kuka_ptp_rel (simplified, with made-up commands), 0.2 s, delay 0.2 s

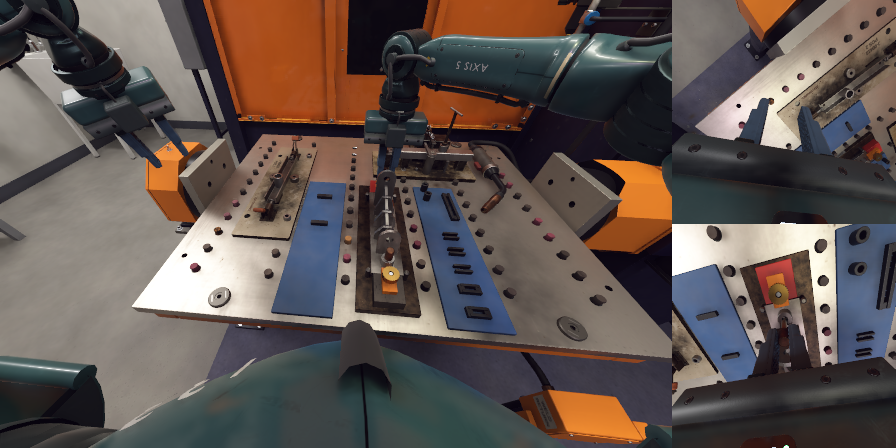R joints 109 13 -105 65 -69 88 49, 554 -65 112, 1 0 -100, 0 -100 0, 14. L joints 108 68 -82 105 -86 99 -101, 457 341 187, 27 0 -96, 63 -76 18, 38. Torso joints 252. Base. Head 5 45. Camera 110 7 382, 70 6 -71, 9 -100 0

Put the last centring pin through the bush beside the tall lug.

R: PTP_REL {A1 -0.43, A2 0.05, A3 -0.16, A4 0.28, A5 -0.28, A6 -0.50, A7 0.18}
R: GRIP(0.0)
